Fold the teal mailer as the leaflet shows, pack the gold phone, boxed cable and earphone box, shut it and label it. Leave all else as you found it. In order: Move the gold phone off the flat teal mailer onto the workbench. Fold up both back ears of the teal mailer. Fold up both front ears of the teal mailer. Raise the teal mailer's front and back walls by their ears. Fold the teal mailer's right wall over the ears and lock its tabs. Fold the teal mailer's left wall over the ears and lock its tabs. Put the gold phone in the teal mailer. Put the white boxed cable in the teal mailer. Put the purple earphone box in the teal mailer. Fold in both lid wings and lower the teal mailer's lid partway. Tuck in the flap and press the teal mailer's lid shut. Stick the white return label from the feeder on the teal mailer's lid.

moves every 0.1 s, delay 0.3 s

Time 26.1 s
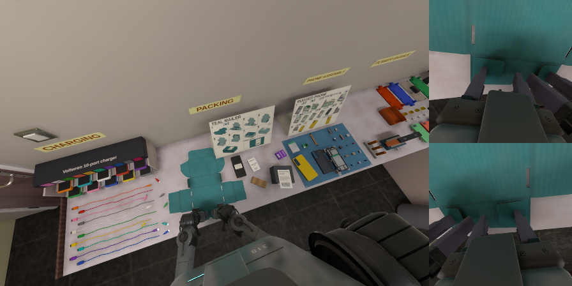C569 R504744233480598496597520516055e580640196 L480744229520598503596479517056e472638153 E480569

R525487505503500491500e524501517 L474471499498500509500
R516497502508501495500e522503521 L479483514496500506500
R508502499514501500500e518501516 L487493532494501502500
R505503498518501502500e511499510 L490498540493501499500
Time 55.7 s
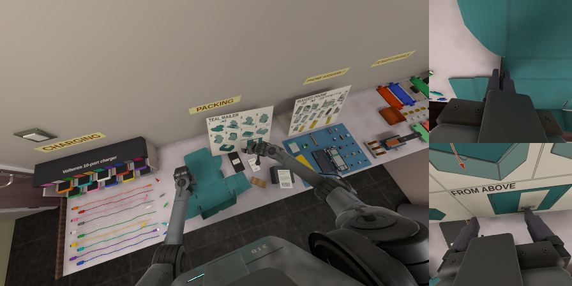C569 R561739336490593536596500527093e607634256 L462740270509596475597497523010e460648203 E480569

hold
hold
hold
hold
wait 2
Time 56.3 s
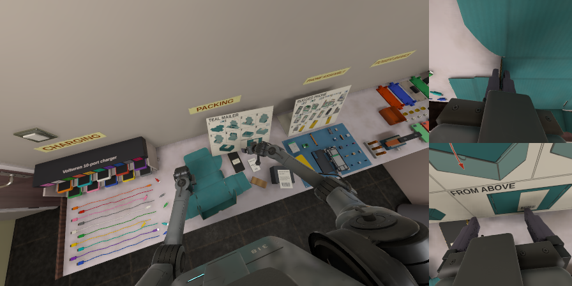C569 R561739336490593536596500527093e607634256 L462740270509596475597497523010e460648203 E480569

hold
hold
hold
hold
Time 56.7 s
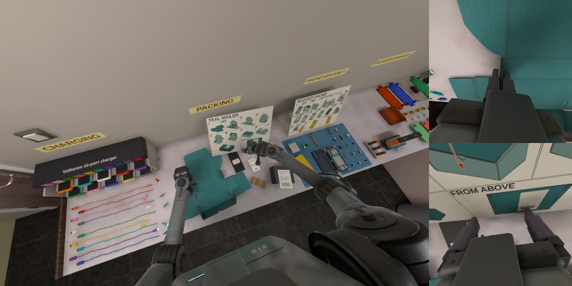C569 R561739336490593536596500527093e607634256 L462740270509596475597497523010e460648203 E480569

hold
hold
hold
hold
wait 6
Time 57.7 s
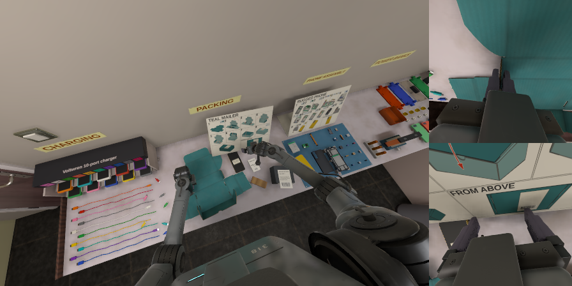C569 R561739336490593536596500527094e607634256 L462740270508596475597497523010e460648203 E480569

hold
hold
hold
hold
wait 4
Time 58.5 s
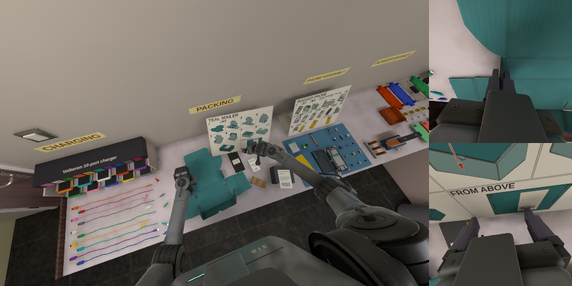C569 R561739336490593536596500527094e607634256 L462740270508596475597497523010e460648203 E480569

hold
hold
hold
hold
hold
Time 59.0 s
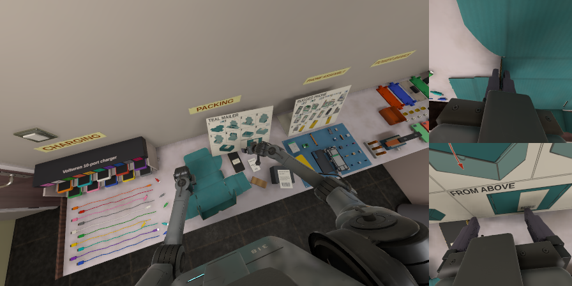C569 R561739336490593536596500527094e607634256 L462740270508596475597497523010e460648203 E480569

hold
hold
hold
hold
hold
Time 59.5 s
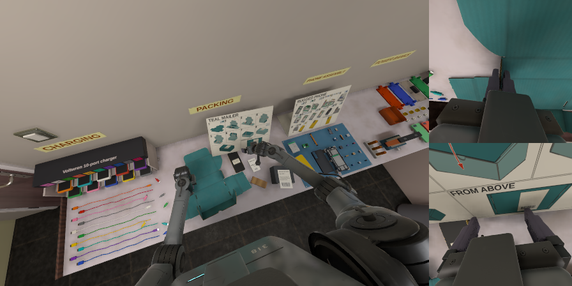C569 R561739336490593536596500527094e607634256 L462740270508596475597497523010e460648203 E480569

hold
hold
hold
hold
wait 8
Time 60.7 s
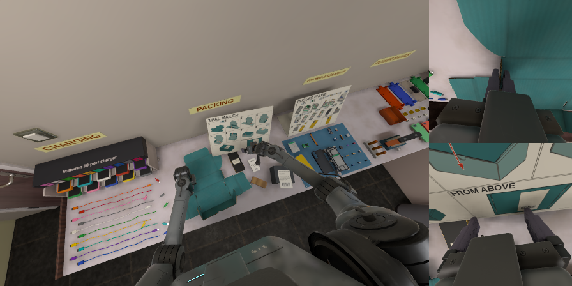C569 R561739336490593536596500527094e607634256 L462740270508596475597497523010e460648203 E480569

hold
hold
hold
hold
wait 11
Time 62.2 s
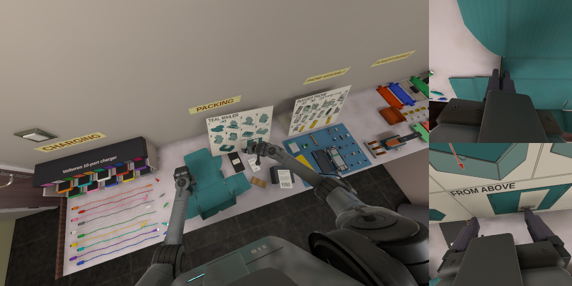C569 R561739336490593536596500527094e607634256 L462740270508596475597497523010e460648203 E480569

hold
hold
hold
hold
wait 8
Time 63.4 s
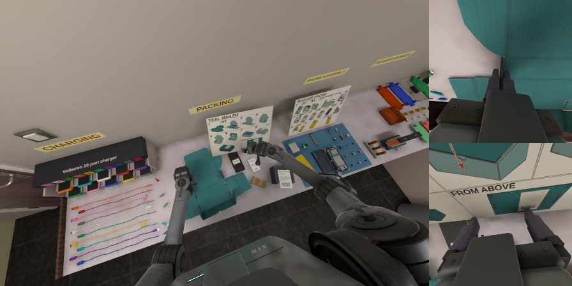C569 R561739336490593536596500527094e607634256 L462740270508596475597497523010e460648203 E480569

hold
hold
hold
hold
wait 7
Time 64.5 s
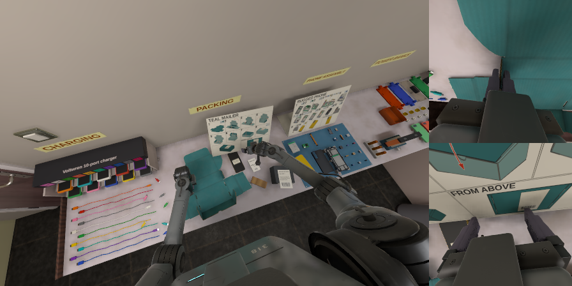C569 R561739336490593536596500527094e607634256 L462740270508596475597497523010e460648203 E480569

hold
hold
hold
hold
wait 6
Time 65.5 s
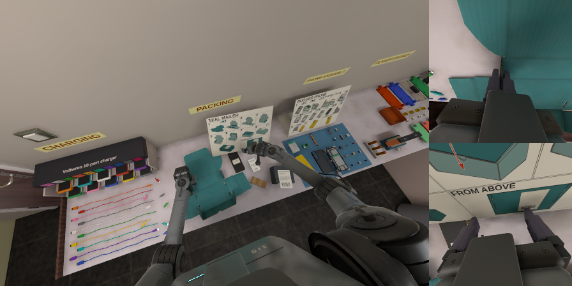C569 R561739336490593536596500527094e607634256 L462740270508596475597497523010e460648203 E480569

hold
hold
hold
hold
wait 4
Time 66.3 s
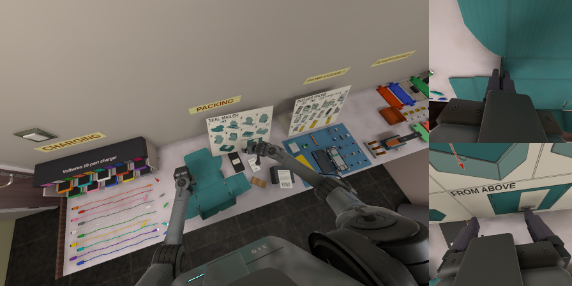C569 R561739336490593536596500527094e607634256 L462740270508596475597497523010e460648203 E480569

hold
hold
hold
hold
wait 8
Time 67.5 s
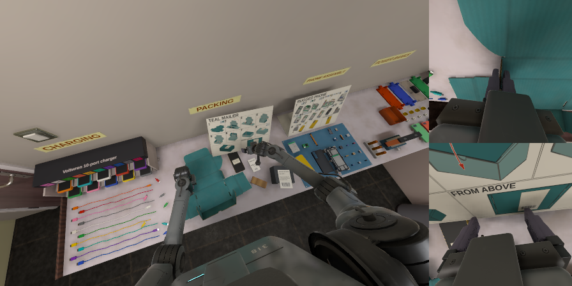C569 R561739336490593536596500527094e607634256 L462740270508596475597497523010e460648203 E480569

L500500500499503500510
hold
hold
hold
hold
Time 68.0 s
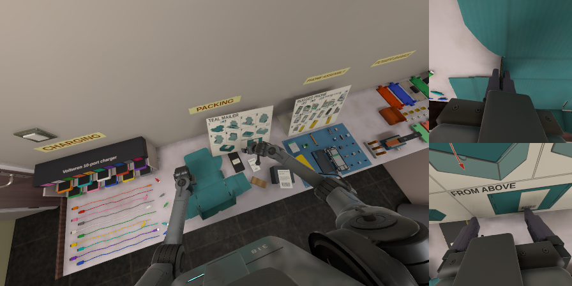C569 R561739336490593536596500527094e607634256 L462740270508596474597498522010e460648203 E480569

hold
L499500500500501500516
L500500500
hold
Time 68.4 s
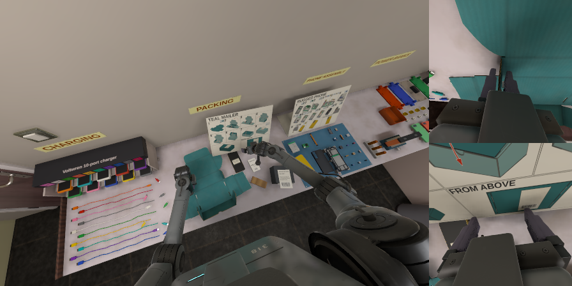C569 R561739336490593536596500527094e607634256 L462740270508596474598498520020e460648203 E480569

hold
R500499497500500500460 L500495500500500500504
R500497489500499499460e509496496 L499481501
R498496483500497499460 L499471502
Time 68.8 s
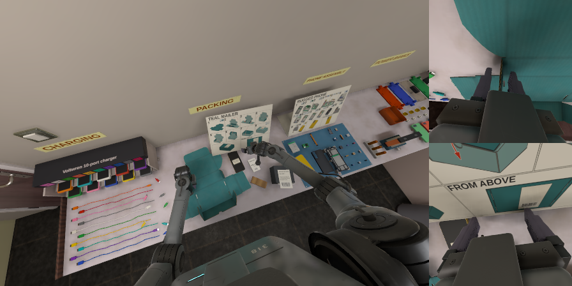C569 R561739336490593536596500527094e607634256 L462740270508596474598498520036e460648203 E480569

R493497486501493497500 L502474502502499500500
R489499492501492497500 L504483501502499500500
R493500497500495498460 L502492500
R498500500500498499460
